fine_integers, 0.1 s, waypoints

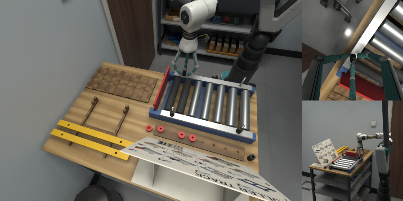R 438 -386 82, 0 0 -100, 100 4 0, 30, tips 0 -21 199, 19 11 199, -18 10 199. Base. Camera 1037 -318 683, -52 -24 -82, -32 94 -7
43753,-38642,8245,-21727,-22681,57,2977,0,-2102,19937,1897,1086,19926,-1821,1042,19907,0,0,0

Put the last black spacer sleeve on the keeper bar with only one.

43764,-38699,9948,-21733,-22692,-30,2960,0,-2068,19935,1957,1121,19922,-1828,1121,19902,-28,-59,2
